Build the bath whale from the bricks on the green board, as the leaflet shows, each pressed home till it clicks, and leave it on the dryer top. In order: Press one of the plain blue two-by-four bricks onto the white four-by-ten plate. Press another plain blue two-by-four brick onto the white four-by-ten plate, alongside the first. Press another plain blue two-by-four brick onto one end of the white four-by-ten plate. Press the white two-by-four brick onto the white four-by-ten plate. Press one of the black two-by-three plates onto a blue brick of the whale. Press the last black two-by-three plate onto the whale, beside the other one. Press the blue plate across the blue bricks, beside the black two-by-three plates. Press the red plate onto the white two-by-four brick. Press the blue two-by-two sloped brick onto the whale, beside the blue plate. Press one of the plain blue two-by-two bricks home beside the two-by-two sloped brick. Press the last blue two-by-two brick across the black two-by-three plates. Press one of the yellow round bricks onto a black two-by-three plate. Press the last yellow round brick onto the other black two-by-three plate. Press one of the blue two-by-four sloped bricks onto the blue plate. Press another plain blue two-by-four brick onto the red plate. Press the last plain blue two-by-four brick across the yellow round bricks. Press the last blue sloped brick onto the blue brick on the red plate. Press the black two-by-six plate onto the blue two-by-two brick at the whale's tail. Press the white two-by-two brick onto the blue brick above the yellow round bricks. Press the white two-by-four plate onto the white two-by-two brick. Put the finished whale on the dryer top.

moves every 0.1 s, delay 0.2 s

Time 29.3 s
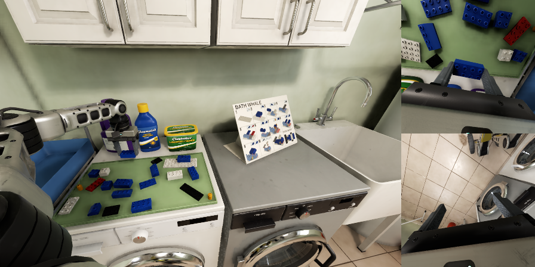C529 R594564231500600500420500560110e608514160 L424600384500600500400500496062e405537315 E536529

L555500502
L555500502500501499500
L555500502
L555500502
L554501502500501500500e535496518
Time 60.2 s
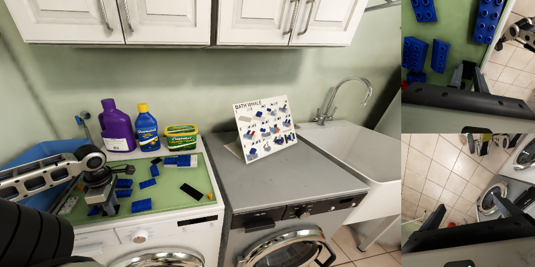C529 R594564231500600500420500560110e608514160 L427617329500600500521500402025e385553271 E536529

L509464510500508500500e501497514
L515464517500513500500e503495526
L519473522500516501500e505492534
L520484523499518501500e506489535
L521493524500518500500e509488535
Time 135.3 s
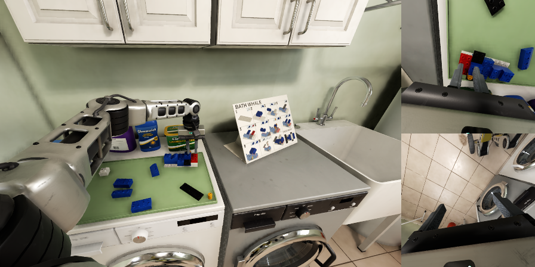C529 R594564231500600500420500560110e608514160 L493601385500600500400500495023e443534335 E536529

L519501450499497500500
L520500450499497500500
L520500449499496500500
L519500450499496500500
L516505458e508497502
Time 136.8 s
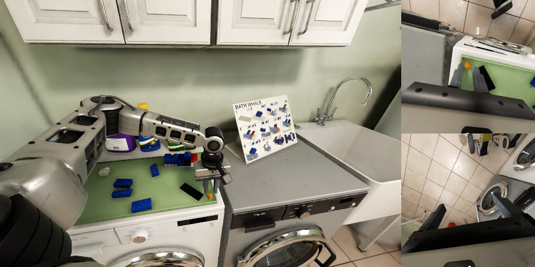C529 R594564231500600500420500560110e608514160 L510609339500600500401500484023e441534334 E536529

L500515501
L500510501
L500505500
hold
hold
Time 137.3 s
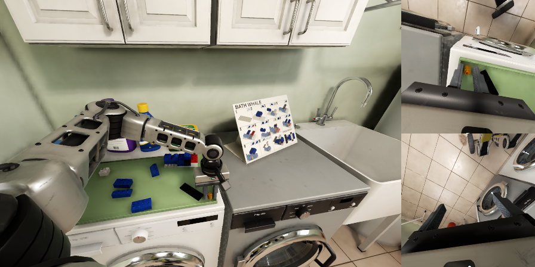C529 R594564231500600500420500560110e608514160 L510616339500600500401500484023e442537335 E536529

hold
L500500500500500500477
hold
hold
hold
hold
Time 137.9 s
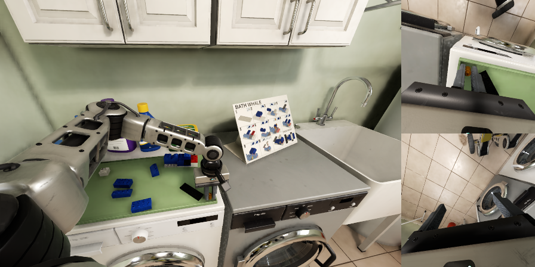C529 R594564231500600500420500560110e608514160 L510617339500600500401500484015e442537335 E536529

hold
L500488500
L500474501
L498462504e494483498
L495457510500501501500e492482497
L489461521500502500500e489486496
L484470532500503500500e486491495
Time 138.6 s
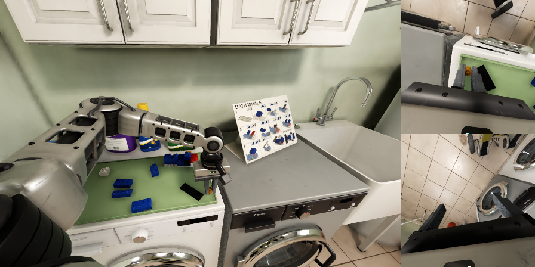C529 R594564231500600500420500560110e608514160 L510608340500600500401500485014e440534334 E536529

L480482540500504500500e489495496
L478493543500504501500
L477498545500504501500
L477500545500504500500
L478500545501504500500
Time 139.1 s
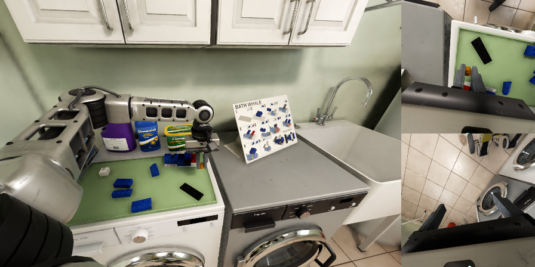C529 R594564231500600500420500560110e608514160 L503594354500600500401500490014e434529332 E536529

L478502543501504500500
L482508536501504500500
L487515526
L494519514e506505502
L498519506500501500500e506503502
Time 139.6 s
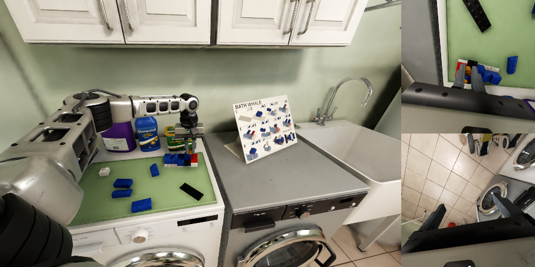C529 R594564231500600500420500560110e608514160 L491594378500600499400500497014e436532333 E536529

L500512502e502502500
L500505500
hold
hold
hold
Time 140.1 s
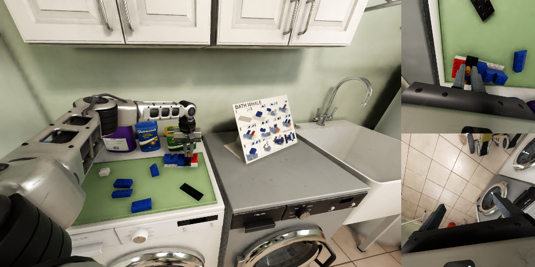C529 R594564231500600500420500560110e608514160 L488602383500600499400500499014e438534334 E536529

L499504500
L499507500
L499509500
L500509500
L500508501
L500505502
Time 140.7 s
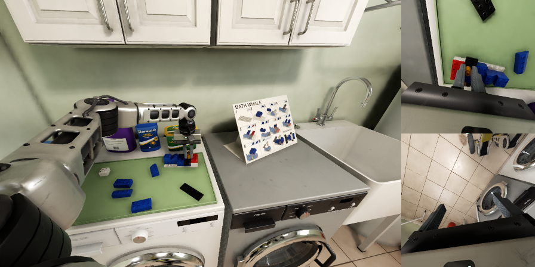C529 R594564231500600500420500560110e608514160 L488605383500600499400500499014e438535334 E536529

L500503501
L501502500
hold
L500501500
hold
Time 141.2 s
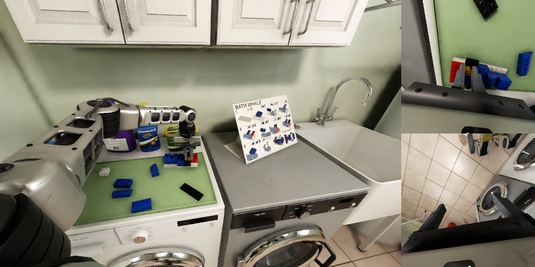C529 R594564231500600500420500560110e608514160 L488607384500600499400500499014e439536334 E536529

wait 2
L500502500
L500504500
L500506500
L500508500
L500509500
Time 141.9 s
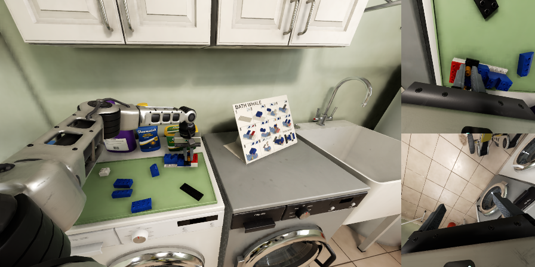C529 R594564231500600500420500560110e608514160 L488608384500600499400500499014e439536334 E536529

L500509500500500501500
L500507500
L500506500
L500505500
hold
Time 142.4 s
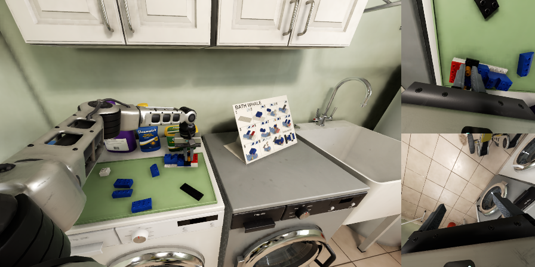C529 R594564231500600500420500560110e608514160 L488608384500600500400500499014e439537334 E536529

hold
L500503500
L500501500
L500500500
L500499500
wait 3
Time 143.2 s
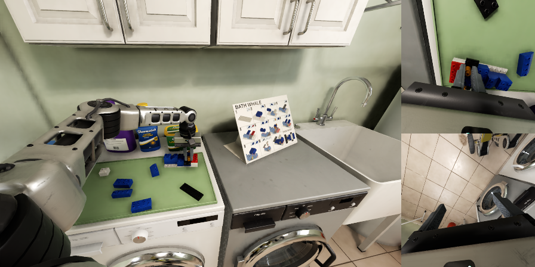C529 R594564231500600500420500560110e608514160 L488608384500600500400500499014e439536334 E536529

hold
L501500500499500499500
hold
hold
L500500500
hold
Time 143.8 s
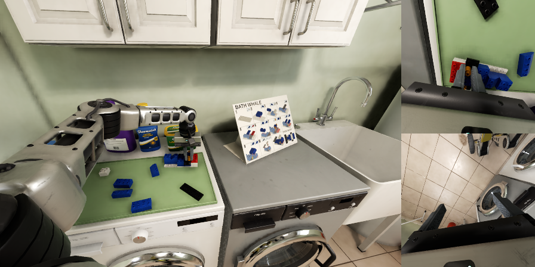C529 R594564231500600500420500560110e608514160 L488608384501600499400501499014e439536334 E536529

hold
L500502500
L500504500
L500506500
L500507500501500501500
L500507500
hold
L500503500
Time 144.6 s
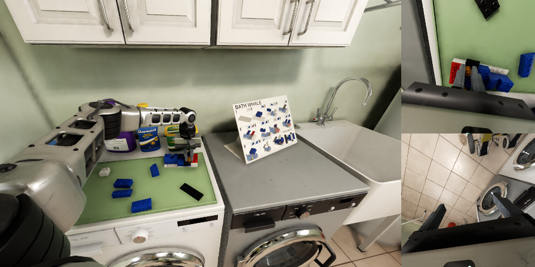C529 R594564231500600500420500560110e608514160 L488609384500600500400500499014e439537334 E536529

L500501500
hold
hold
L500501500500500500510
L500501500500500500506
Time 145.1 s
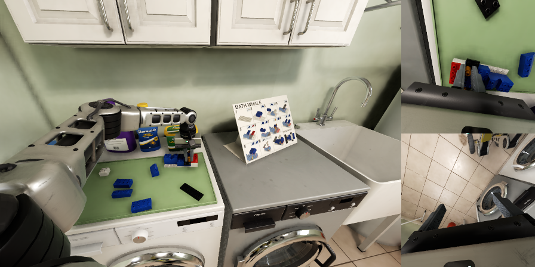C529 R594564231500600500420500560110e608514160 L488609384500600500400500499014e439537334 E536529

hold
hold
hold
hold
L500487500
L498476500500501500500
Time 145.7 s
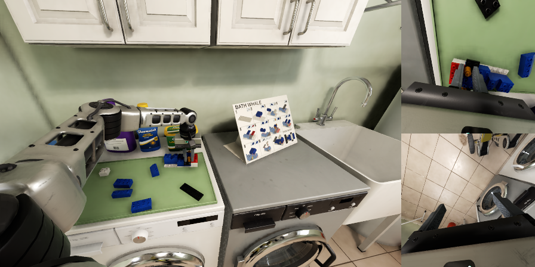C529 R594564231500600500420500560110e608514160 L488609384500600500400500499020e439537334 E536529

L491478498500507500500
L483489496500514500540
L479496496500517500540
L478499496500518500538e482496493
L479500495499518500500
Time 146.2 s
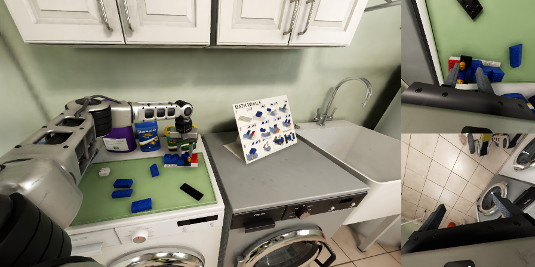C529 R594564231500600500420500560110e608514160 L484601383500600500401500512053e435534333 E536529

L479500495499518500500
L479500495500517500500
L478500495500517500500
L479500495500518500500
L479500496500518500500
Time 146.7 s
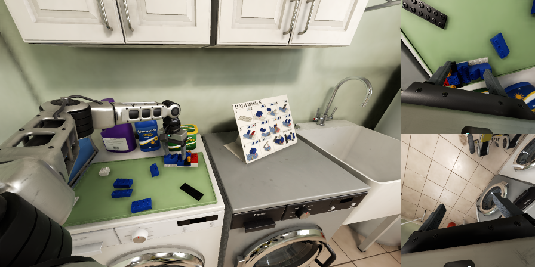C529 R594564231500600500420500560110e608514160 L472601380500600500410500544076e425534329 E536529

L479501496500517500500
L479500495500517500500
L479500495500518500500
L479500495500518500500
L479501495500517500500
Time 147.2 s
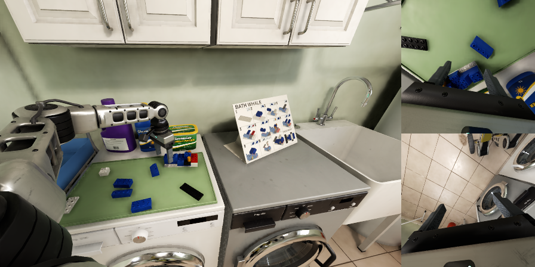C529 R594564231500600500420500560110e608514160 L462601378500600500427500568076e416535324 E536529

L480502496500517500500
L482507496500515501500
L485513497500512501500
L492519498500507500500
L497519499
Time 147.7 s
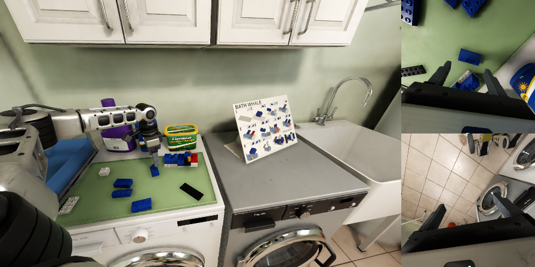C529 R594564231500600500420500560110e608514160 L451602376500600500452500588076e409536319 E536529

L500513500
L501505501
hold
L500500500
hold
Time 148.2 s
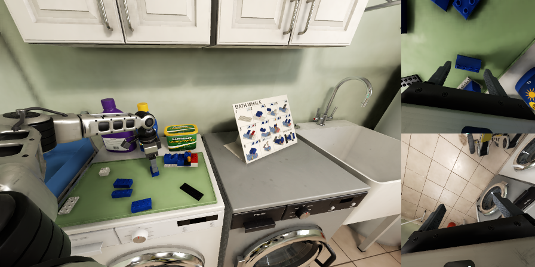C529 R594564231500600500420500560110e608514160 L449609375500600500457500590076e409537318 E536529

hold
L500507500
L500513500
L500516500
L500515500
L500510500
L500505500
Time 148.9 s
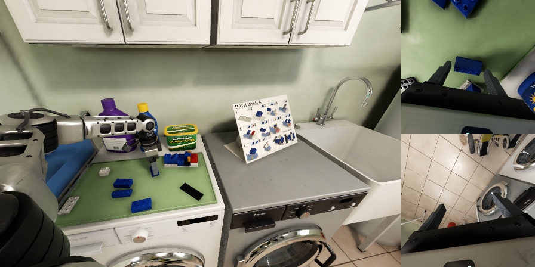C529 R594564231500600500420500560110e608514160 L449614375500600500457500590076e410538319 E536529

hold
hold
L500500500
hold
L500500500500500500460
L500500500500500500460
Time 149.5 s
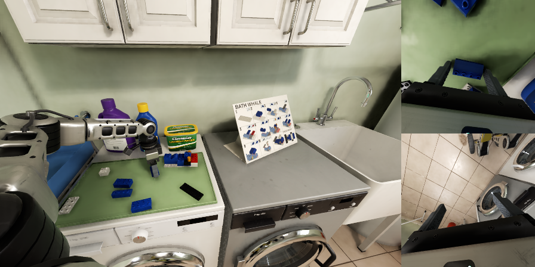C529 R594564231500600500420500560110e608514160 L449617376500600500457500590076e410539319 E536529

L500500500500500500460
L500500500500500500490
L500500500500500500490
L500500500500500500490
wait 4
L500486500
L501471501500501500500
Re500500500 L507459504500503500500e500490500
L514455507499506500500
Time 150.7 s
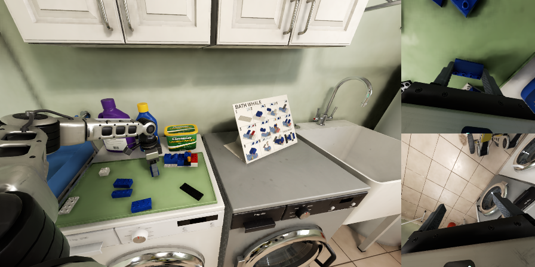C529 R594564231500600500420500560110e608514160 L449615375500600500457500590062e410538319 E536529

L527462514500511500500
L536475520500515500500
L543487523500518501500
L543496523500518501500
L539505521500516500500
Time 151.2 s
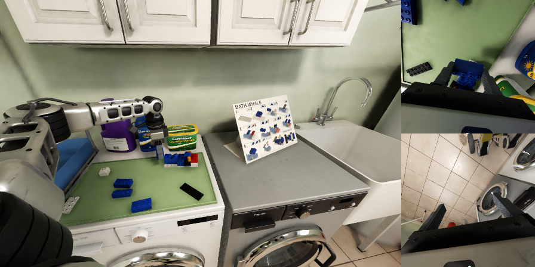C529 R594564231500600500420500560110e608514160 L460595381501600500472500596062e416534324 E536529

L531512517500513499500
L518518510501508499500
L508519504501504500500e510504503
L502513501
L500505501
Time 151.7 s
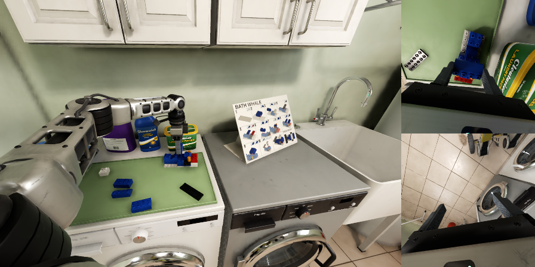C529 R594564231500600500420500560110e608514160 L477597390500600499497501600062e435535333 E536529

hold
hold
hold
L500504499
L500507499
L500506500
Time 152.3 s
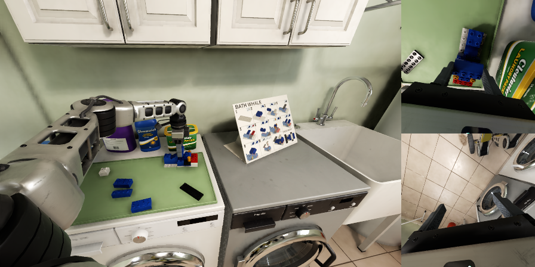C529 R594564231500600500420500560110e608514160 L478602391500600500499500600062e437535333 E536529

L500503500
L501502500
L501502500
hold
L501501500
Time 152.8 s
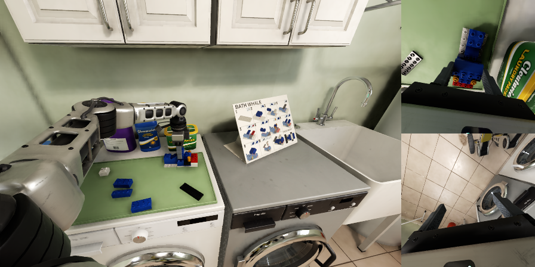C529 R594564231500600500420500560110e608514160 L478604391500600500499500600062e437536333 E536529

L501502500
hold
hold
hold
L500504500
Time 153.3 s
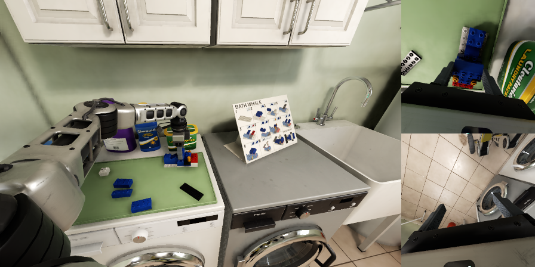C529 R594564231500600500420500560110e608514160 L479605391500600500499500600062e437536333 E536529

L500507500
L500508500
L500506500
L500508500
L500511500
L500516500
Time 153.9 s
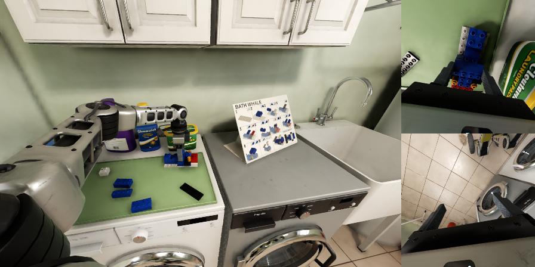C529 R594564231500600500420500560110e608514160 L479608391500600500499500600062e438538334 E536529

L499521500
L499519500
L499518500
L499510500
L499503500
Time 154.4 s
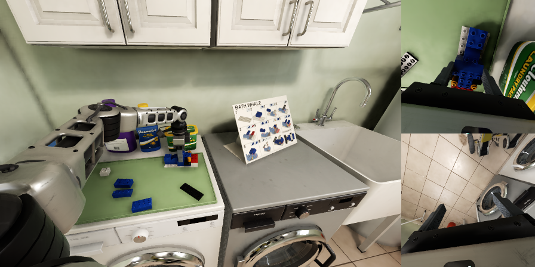C528 R594564231500600501420500560110e608514161 L479609392500600500498500600062e438539335 E536529

L500501500
hold
hold
hold
L500501499500500500510
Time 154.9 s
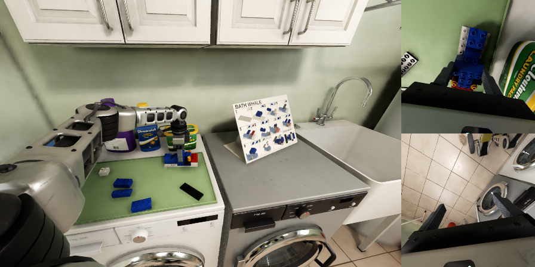C529 R594564231500600500420500560110e608514160 L479609391500600500499500600062e437538334 E536529

L500501499500500500506
hold
hold
L500500500
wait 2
L500487500
L499475498500502500500
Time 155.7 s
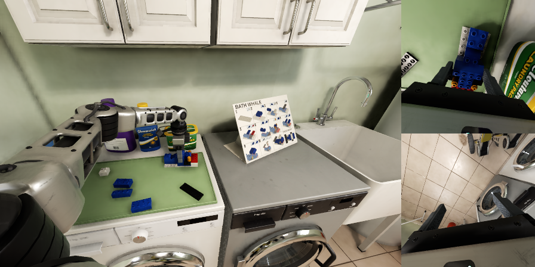C529 R594564231500600500420500560110e608514160 L479609390500600500499500600068e437538333 E536529

L494478488500508500500e483488494
L489489477500514500507e473490490
L486496472499517500500
L486499471499518500500
L487500471500519500500
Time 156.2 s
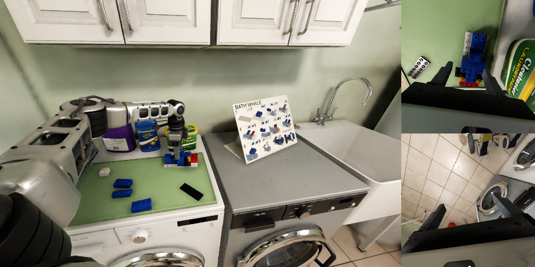C529 R594564231500600500420500560110e608514160 L476601386500600500510500600076e430534331 E536529

L487500471500519500500
L486500471499518500500
L486500471499518500500
L487500471500518500500
L487500471500518500500
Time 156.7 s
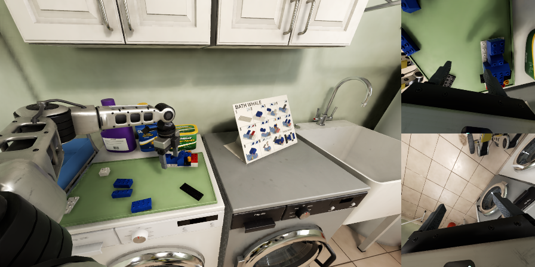C529 R594564231500600500420500560110e608514160 L469601370500600500542500591075e415535323 E536529

L486501471499518500500
L486501471499518500500
L487500471500518500500
L487500471500518500500
L486500471499518500500
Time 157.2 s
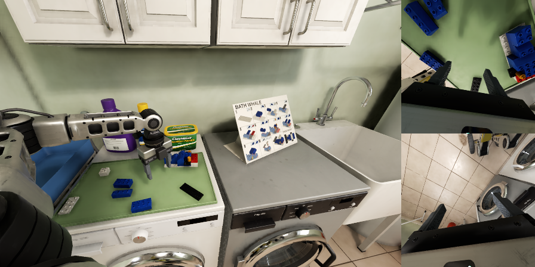C529 R594564231500600500420500560110e608514160 L461601355500600500570500571075e403537313 E536529

L486500471499518500500
L487500472500518500500e484506474
L487501472500518500500e485507474
L489507476500515500500e489506478
L491514481499512500500
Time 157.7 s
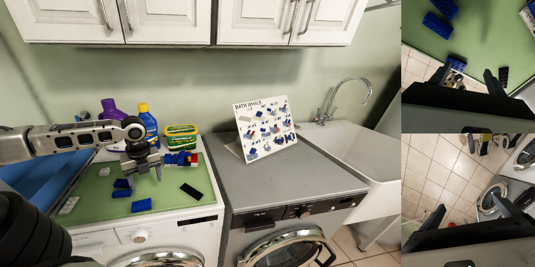C529 R594564231500600500420500560110e608514160 L454601339500600500590500544075e393539300 E536529

L495519490
L498520496500502500500
L500513500
L500505500
hold
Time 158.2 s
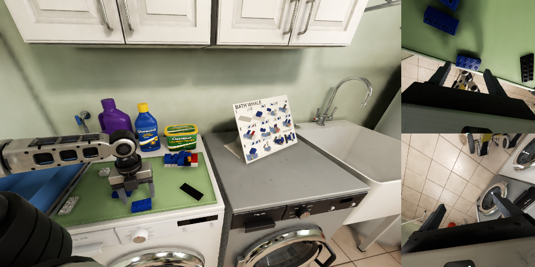C529 R594564231500600500420500560110e608514160 L450607331500600500596500527075e390540293 E536529

hold
L500507501
L500514501
L500516500
L500514500
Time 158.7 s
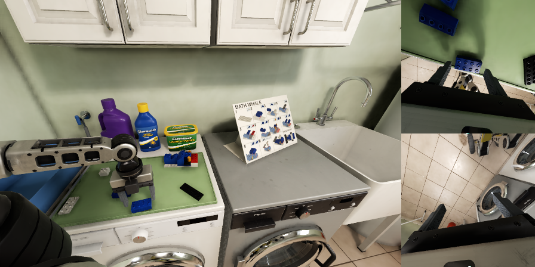C529 R594564231500600500420500560110e608514160 L450610331500600500596499527075e390540294 E536529

L500510500
L500505500
hold
hold
L500500500500500500460
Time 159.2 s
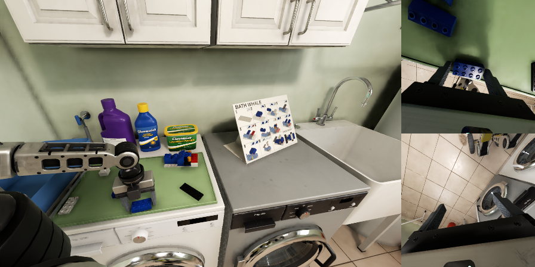C529 R594564231500600500420500560110e608514160 L450617331500600500596500527075e391540296 E536529

L500500500500500500460
L500500500500500500460
L500500500500500500490
L500500500500500500490
L500500500500500500490
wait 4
L500486500
L501471501
L505459506500496500500e500503499
